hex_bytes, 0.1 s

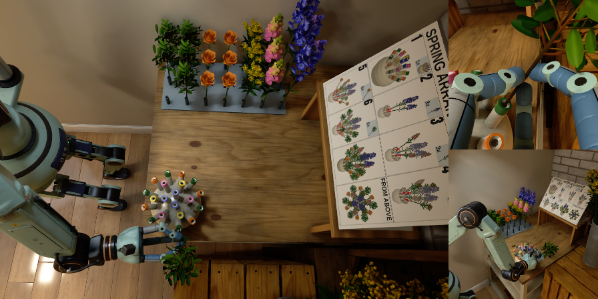R -86 788 16, 98 16 13, 0 60 -80, 9, tips 0 -7 144, 12 8 147, -14 9 148. Base. Camera 955, 4 95 32, 100 -4 0

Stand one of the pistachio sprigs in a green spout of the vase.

7D78057FE800800800FFF800800800800800800800800800800800800
